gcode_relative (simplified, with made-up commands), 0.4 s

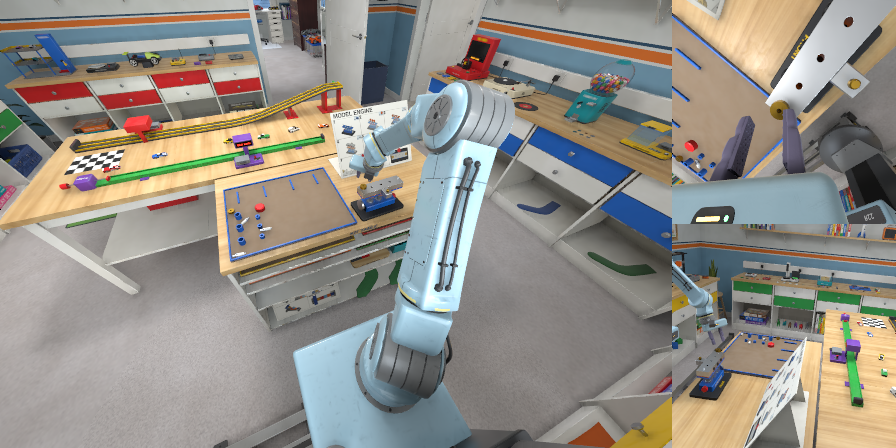R 610 -201 183, 38 -13 -92, -62 -77 -15, 35. Base. Camera 13 157 695, 62 -24 -75, -36 -93 0

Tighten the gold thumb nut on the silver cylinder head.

G91 G1 X-2.5 Y2.0 Z-15.8 A6.7 B17.4 C-14.3 S34.6
